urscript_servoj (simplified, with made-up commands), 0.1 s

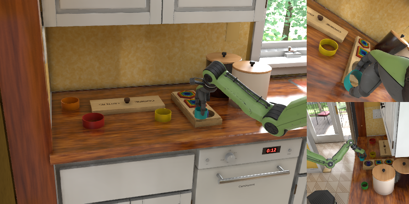R joints 37 32 82 -95 44, 591 -464 89, 0 0 -100, 53 -85 0, 47, tips 15 13 125, 24 74 125, 6 75 125, -10 41 57. Torso joints 750. Base. Camera 142 872 710, 41 -82 -39, -89 -46 2
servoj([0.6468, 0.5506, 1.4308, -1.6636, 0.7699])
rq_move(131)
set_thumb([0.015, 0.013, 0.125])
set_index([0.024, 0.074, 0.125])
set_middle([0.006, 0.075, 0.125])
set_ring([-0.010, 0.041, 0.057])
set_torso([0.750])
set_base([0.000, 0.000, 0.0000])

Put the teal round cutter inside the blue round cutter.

servoj([0.7117, 0.5924, 1.2706, -1.5781, 0.7731])
rq_move(170)
set_thumb([0.016, 0.025, 0.123])
set_index([0.024, 0.068, 0.124])
set_middle([0.006, 0.069, 0.124])
